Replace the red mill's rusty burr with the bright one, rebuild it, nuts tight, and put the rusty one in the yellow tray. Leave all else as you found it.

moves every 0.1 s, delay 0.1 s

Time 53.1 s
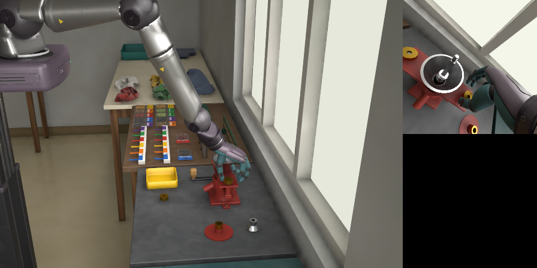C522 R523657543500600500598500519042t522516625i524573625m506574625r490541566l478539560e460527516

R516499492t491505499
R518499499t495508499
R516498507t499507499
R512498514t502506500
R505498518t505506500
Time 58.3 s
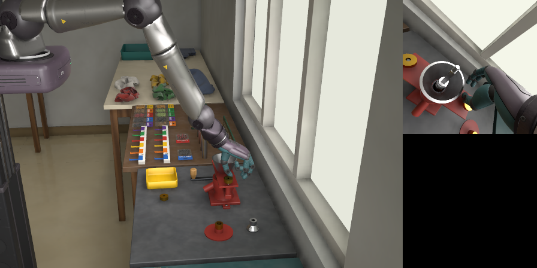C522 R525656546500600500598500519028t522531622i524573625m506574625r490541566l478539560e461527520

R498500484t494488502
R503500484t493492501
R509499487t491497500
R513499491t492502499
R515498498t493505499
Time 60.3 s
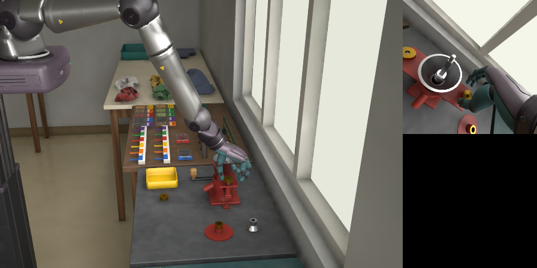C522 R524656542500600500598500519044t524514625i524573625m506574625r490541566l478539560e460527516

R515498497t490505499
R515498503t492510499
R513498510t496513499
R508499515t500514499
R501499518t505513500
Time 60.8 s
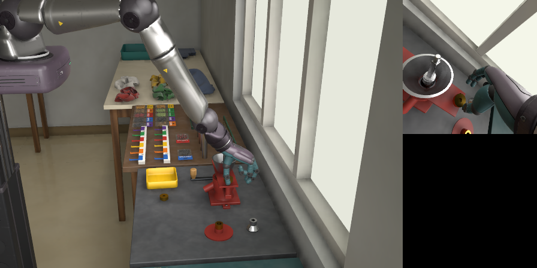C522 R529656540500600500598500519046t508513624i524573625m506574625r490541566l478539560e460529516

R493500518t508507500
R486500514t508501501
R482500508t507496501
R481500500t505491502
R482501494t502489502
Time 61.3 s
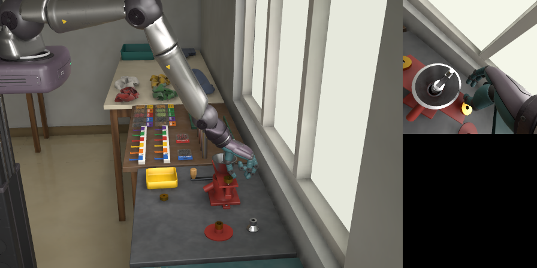C522 R528656546500600500598500519027t516532622i524573625m506574625r490541566l478539560e462527521

R481501487t498487502
R481501483t495489501
R485500486t493493501
Rt495498500
Rt498502500
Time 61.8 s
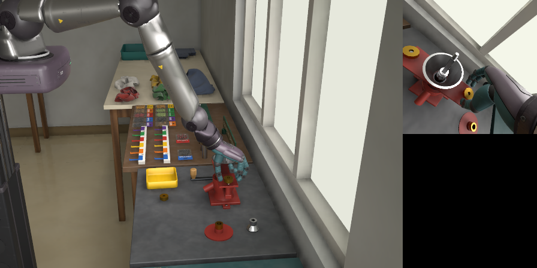C522 R521656542500600500598500519041t517517625i524573625m506574625r490541566l478539560e460525515

Rt500504499
hold
hold
R499499500500507500500t500501500e503497510
R499499500500515500500
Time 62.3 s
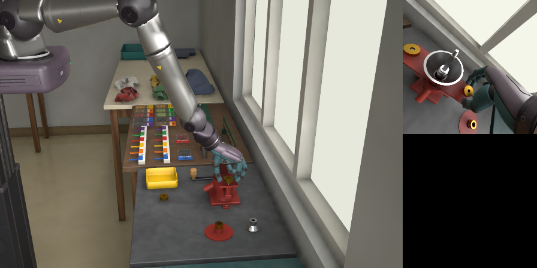C522 R520656541500600500598500519038t515520624i524573625m506574625r490541566l478539560e460525514

R499499500500520500500
R499499500500522500500
R499499500500522500500
R499499500500522500500t500504500i500495500m500495500
R499499500500522500500
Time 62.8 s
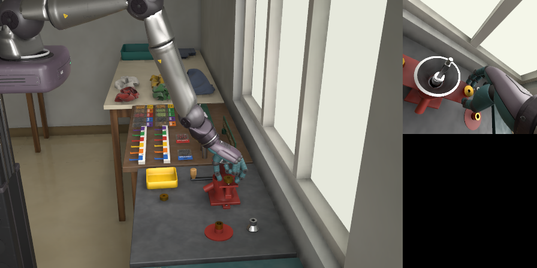C522 R520656542500600501600500491038t515521624i524573625m506573625r490541566l478539560e462523526

R499499499499521499500t500504500i500495500m500495500
R499498500499515499500t500504500i500495500m500495500
R499499500i500495500m500495500
Rt500504500i500495500m500495500
Rt499500500i500499500m500499500
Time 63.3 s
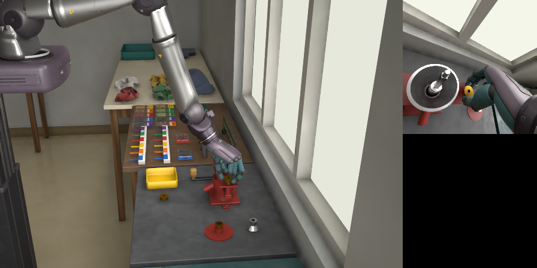C522 R520656542501600500595499469025t515526624i524566626m506566626r490541566l478539560e464521540

Rt500505499i500498499m500498499l500500499
Rt501509498i499496499m500496498r500500497l501500497
Rt501512497i499495498m500495497
R499499499m500495498r500500497
R499500498i499494498m500494498r500500497l501501497
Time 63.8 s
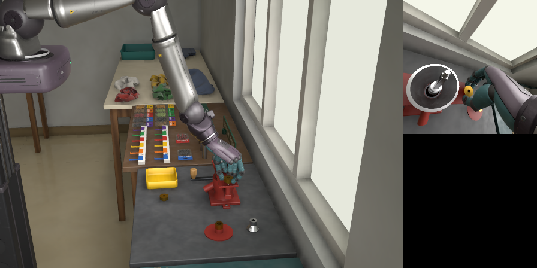C522 R520656542501600500595499469023t515527624i524565625m506565625r490540563l479539557e464521541

hold
Rr500500497
R498500499r500500497l500500498
hold
Rr500501497l500500498
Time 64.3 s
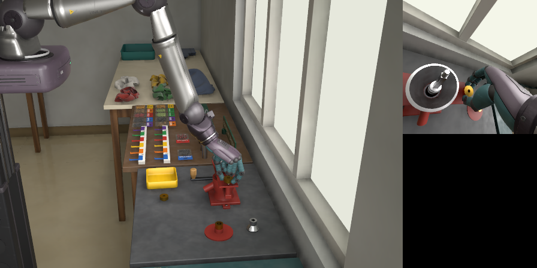C522 R520656541501600500595499469022t516527624i524565625m506565625r490540559l479540554e464522541

hold
R499499499500496501500
R499499499500488501500t499511498r499501499l500501499
R499499499500480500500
R498499499500476500500
R498499499501474500500t500511497r500501499l500501499
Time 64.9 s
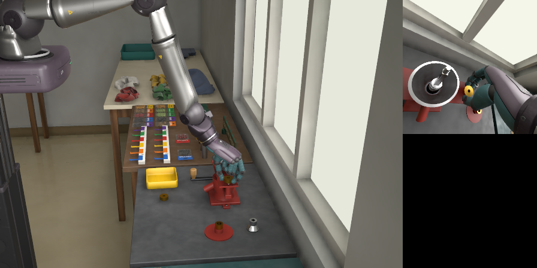C522 R520656541500600500598500479022t516527624i523565625m506565625r490542557l479541552e463522536

R499498499501474500500
R499497499501474500500
R499495499500474499500
R498491498500478499500
R495487496
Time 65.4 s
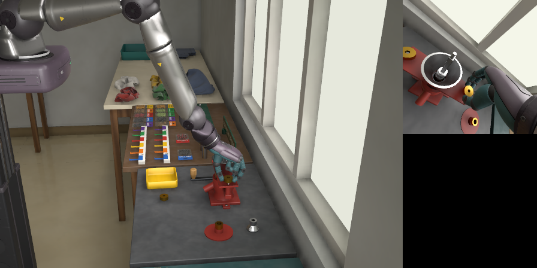C522 R520656542500600500599500515022t515528624i524565625m506565625r490543556l478542551e460524517

R488487489
R478493480
R467502470500501500500
R458511462500503500500
R454518459501504500500
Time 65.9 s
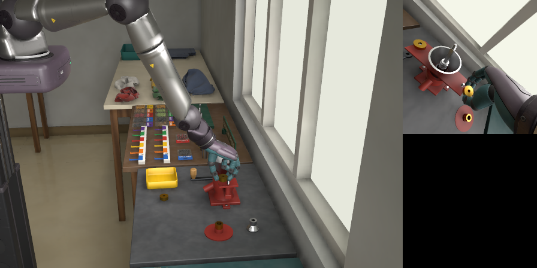C522 R514653536500600500596500527022t515527624i523565625m506565625r490543556l478542551e455522504

R453524458501504500500e469523451
R454529459501504500500e467529453
R456533460500504500500e466535457
R461537466500504500500
R468540473
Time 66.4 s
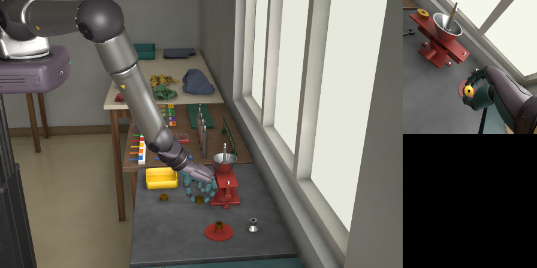C522 R496663518500600501598500521022t515527624i523565625m506565625r490543556l478542551e443531484

R478537482
R487530490
R494521496
R498515499
R499510501
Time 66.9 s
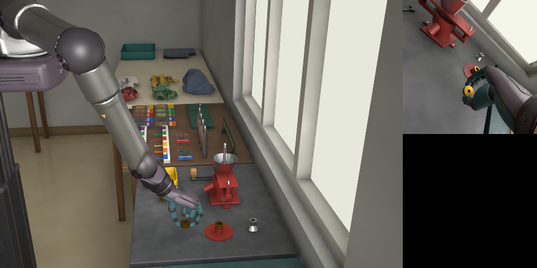C522 R487677510500600501598500519022t515527624i523565625m506565625r490543556l478542551e434545477

hold
R499502501
hold
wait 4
R500498501
hold
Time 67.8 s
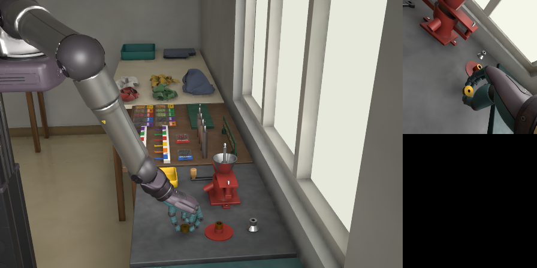C522 R487680510500600501598500519022t515527624i523565625m506565625r490543556l478542551e434548477

hold
hold
R500505501499500499500
R500510502498500499500t500508498i500496499m500495498
R500511502t500503500i500499500m500498500
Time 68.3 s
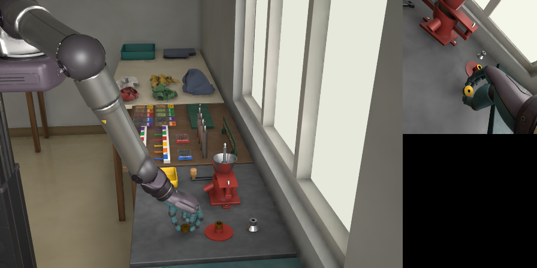C522 R488681510501600500598499519023t515527624i523565625m506565625r490543556l478542551e434548477

Rt500499500i500501500m500501500
R499503501t500497500i500503500m500503500
Rt500495500i500505500m500505500
Rt500493500i500508500m500508500r500500503l500499504
Rt500496500i500505500m500506500r500499504l500499503
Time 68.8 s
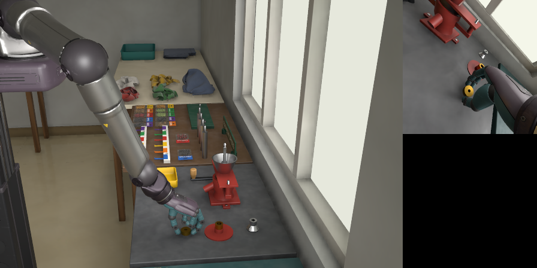C522 R488683511501600499598499519031t515523624i524569625m506569626r490543556l478542551e435551479

Ri500503500m500503500r500498507l501498506
Rr500499504l500500503
R499494501r500500504l500500503
R499485501r500500502l500500502
R498474507r500500502
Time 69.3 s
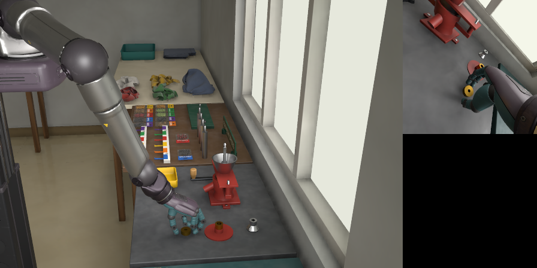C522 R488682511501600499598499519038t515520624i524573625m506574626r490541563l478540557e435551479

R495464517499498500500r500500502
R494457530498496500500r500500502l501500501
R494452542497494499500
R497451550497492499500r500499501
R501452554496490499500l500499501e528453538
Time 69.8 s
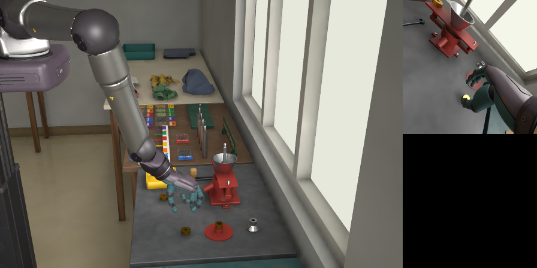C522 R486667521502600497597499523038t515520624i524573625m506574626r490541566l479540559e442536483

R506455557496488498500e528456545
R511458559496487498500e526459549
R516462561495487498500e525462556
R521466562495487498500
R525470562495487498500
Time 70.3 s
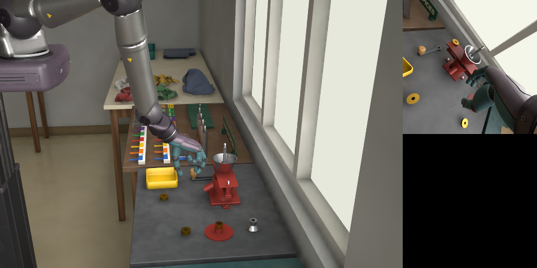C522 R490649544506599491592498540038t515520624i524573625m506574626r490540566l479539560e453517502

R530475562495487498500
R534481561495487498500
R538488560496488498500
R540497557497490498500
R542508553497492499500
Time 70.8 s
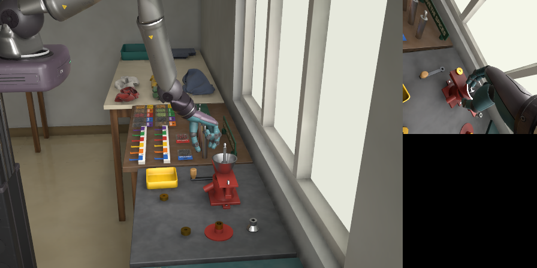C522 R504641570510598486583499556038t515520624i524573625m506574626r490540566l479539560e459508528

R535521542498494499500
R524531528
R513534513
R505530504
R501524500
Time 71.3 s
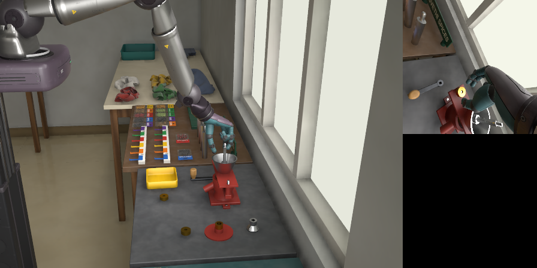C522 R516651584512598484579500561038t515520624i524573625m506574626r490540566l479539560e463518545

R499517500
R499512500
hold
hold
hold
